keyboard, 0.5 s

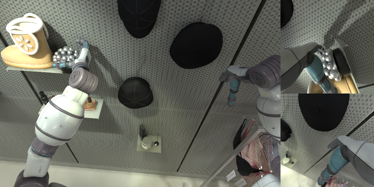R 398 595 549, 0 100 2, 8 -2 100, 119, tips 21 -14 152, 30 130 154, 6 130 155. L -328 533 707, -85 13 51, -50 12 -86, 119, tips 22 24 146, 30 -140 147, 6 -141 148. Camera 2473, 2 75 66, 100 -2 0

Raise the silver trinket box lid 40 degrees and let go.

L> a8 f10 s5 i4 e3 thumb -1 0 0 index 0 1 0 middle 0 1 0
